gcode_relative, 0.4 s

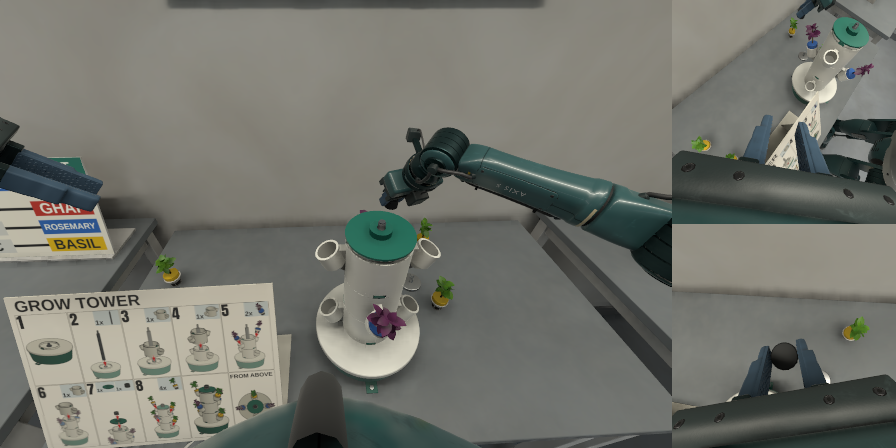R 614 -159 263, 55 18 -82, 31 -95 0, 31. L 397 290 443, 30 -60 -74, -89 -46 1, 30. Base. Camera 113 -4 626, 75 -4 -66, -5 -100 0

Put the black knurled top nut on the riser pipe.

T1 G91 G1 X-64.0 Y22.9 Z68.3 A-0.2 B-0.1 C3.8 S0.0
